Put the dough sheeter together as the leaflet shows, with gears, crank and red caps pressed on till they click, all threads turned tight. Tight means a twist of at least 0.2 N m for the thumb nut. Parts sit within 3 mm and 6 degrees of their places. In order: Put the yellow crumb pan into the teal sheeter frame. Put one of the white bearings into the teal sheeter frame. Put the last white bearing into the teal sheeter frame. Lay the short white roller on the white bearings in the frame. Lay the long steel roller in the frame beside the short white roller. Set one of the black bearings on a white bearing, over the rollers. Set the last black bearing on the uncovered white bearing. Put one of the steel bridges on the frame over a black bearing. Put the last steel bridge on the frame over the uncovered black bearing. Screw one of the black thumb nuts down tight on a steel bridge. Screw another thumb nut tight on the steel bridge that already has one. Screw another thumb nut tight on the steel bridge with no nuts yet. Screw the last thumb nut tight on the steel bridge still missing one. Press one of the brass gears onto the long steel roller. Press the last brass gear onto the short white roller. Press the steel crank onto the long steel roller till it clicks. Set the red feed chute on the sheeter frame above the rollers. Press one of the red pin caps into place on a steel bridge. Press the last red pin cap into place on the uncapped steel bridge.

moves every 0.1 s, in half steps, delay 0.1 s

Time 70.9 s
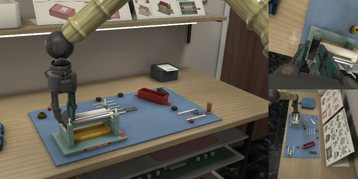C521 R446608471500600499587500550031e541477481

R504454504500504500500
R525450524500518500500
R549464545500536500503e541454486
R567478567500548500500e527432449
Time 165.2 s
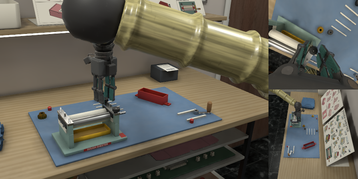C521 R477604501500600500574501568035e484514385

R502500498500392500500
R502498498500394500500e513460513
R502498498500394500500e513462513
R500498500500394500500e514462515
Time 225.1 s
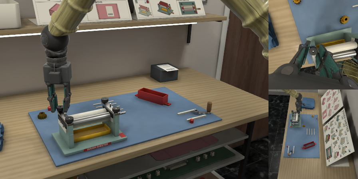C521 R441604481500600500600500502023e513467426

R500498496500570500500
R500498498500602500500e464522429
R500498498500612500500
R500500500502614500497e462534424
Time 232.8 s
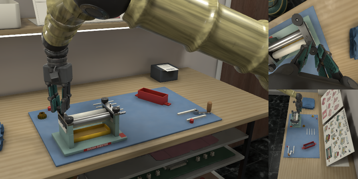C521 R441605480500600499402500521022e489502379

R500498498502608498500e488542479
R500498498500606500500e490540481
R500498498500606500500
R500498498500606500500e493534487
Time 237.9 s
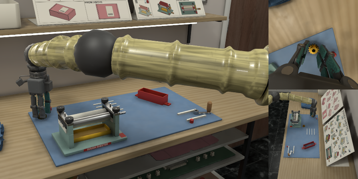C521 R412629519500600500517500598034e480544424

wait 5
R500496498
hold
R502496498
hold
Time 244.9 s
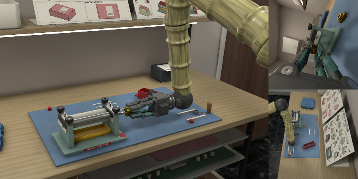C521 R503616497413500451500600500018e538499495

R498504502
hold
hold
hold
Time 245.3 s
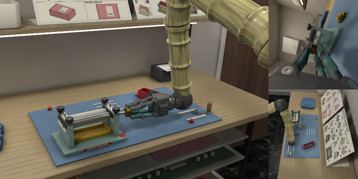C521 R503617498413500451500600500018e539500496

R498498498
R496498496498500502500
R495498494
R493498493
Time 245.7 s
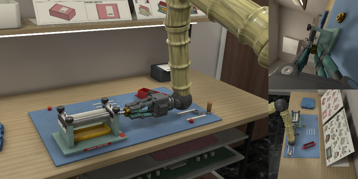C521 R502617498413500451500600500018e539501496

R491496493
R489496489
R487496487
R502496496
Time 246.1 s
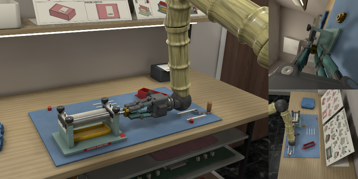C521 R502617498413499451499600499018e539500496

R502496496
hold
hold
hold
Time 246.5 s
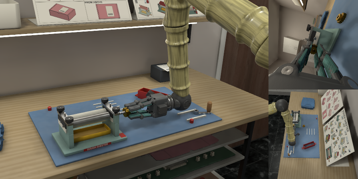C521 R502617498413499451500600499018e539499495

R499498494
R501496494
R506496495
R506498499
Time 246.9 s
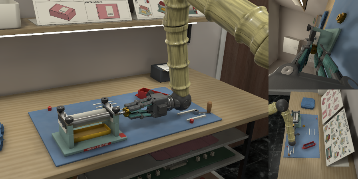C521 R502617498413499451499600499018e539499495

hold
hold
hold
R502502500
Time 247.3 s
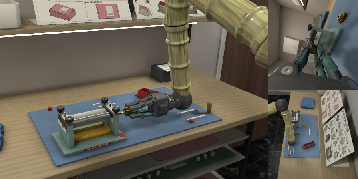C521 R502616498413499451499600499018e539499495

hold
hold
R498502500
R494502499
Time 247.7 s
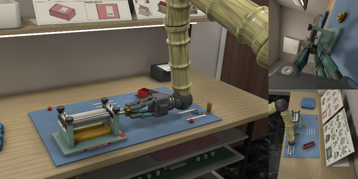C521 R503616498413499451499600500018e539500496

R491502495
R489502493
R489500495
R489500495
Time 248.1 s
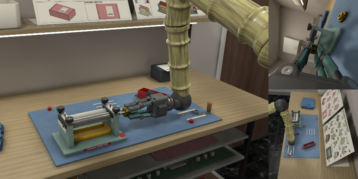C521 R501617497413499451499600499018e539500496

R491500495
R491500493
R489500493
R489500493
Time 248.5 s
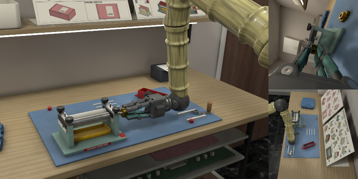C521 R499617496413499451499600499018e539500496

R489500493
R489500493
R489500493
R489500493
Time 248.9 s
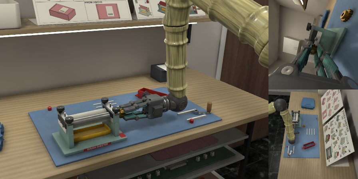C521 R497617494413499451499600499018e539500496

R491500493
R491500493
R489500493
R489500493
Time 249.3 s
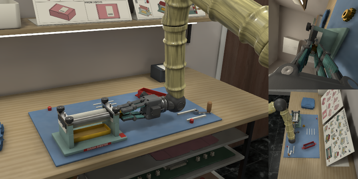C521 R495617493413499451499600499018e539500496

R493500493
hold
hold
R506500501
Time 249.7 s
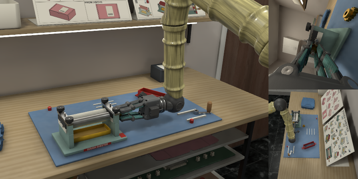C521 R493617493413499451499600499018e539499495

R513500505
R513500505
R508500503
R508500503
hold
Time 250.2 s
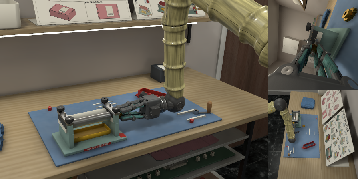C521 R494617493413499451499600499018e539499495

R508500503500500498500
R511500505
hold
R513500507
hold
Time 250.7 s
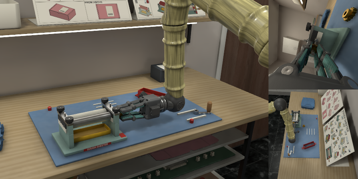C521 R494617493413499451500600499018e539499495

hold
R504500502
R498500498500500500515
R498500496
R498500496
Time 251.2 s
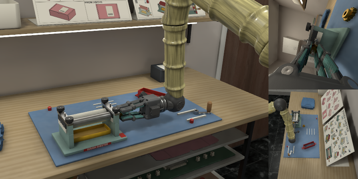C521 R494617493413499451500600499020e539499495

hold
R504498500
R519498508
R534498517502500500500
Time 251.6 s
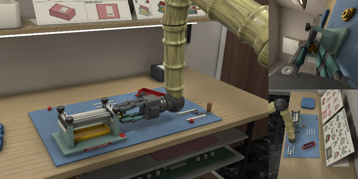C521 R494617493413499451500600499033e539499495

R536496520506500495500e491500493
R527494523509500489503
R507492529516498480500
R490492539523498469507
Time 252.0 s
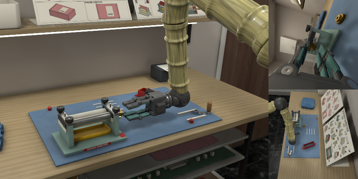C521 R500617499413507451506600504036e537498493

R471494547534496458500
R458498555543494447506e416462392
R447502554546490443500e398482376
R441506549548488441505e392508371
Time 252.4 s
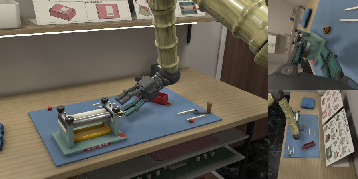C521 R493617511424546454536589529047e525487475

R438508539548486439500e391532367
R435508529548486439500e391558363
R433510515548484439500e394580356
R432514501546482441500e402600355
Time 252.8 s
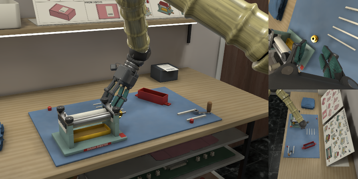C521 R480618519458586471562551559052e502489443

R441520490543484447500e417608364
R454526487537486454503e437604382
R471534493525490467500e459586420
R486538499512496483500
